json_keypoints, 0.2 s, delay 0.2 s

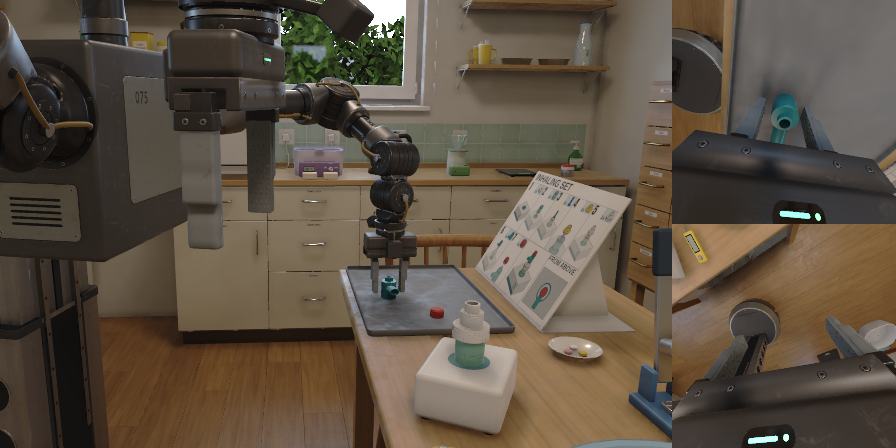R 388 -417 360, 0 0 -100, 0 -100 0, 110. L 446 426 30, 0 0 -100, 95 32 0, 50. Base. Camera 525 -812 442, -16 96 -21, 99 16 1
{"right": {"points": [388.3, -416.8, 480.4, 388.3, -351.7, 360.4, 388.3, -481.7, 360.3]}, "left": {"points": [446.3, 426.7, 149.8, 479.1, 437.4, 29.6, 412.7, 415.1, 29.9]}, "base": [0.0, 0.0, 0.000]}

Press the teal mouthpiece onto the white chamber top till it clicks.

{"right": {"points": [388.3, -416.9, 480.3, 388.4, -351.8, 360.4, 388.3, -481.8, 360.3]}, "left": {"points": [446.1, 426.8, 147.6, 460.3, 431.0, 27.6, 431.8, 421.4, 27.7]}}
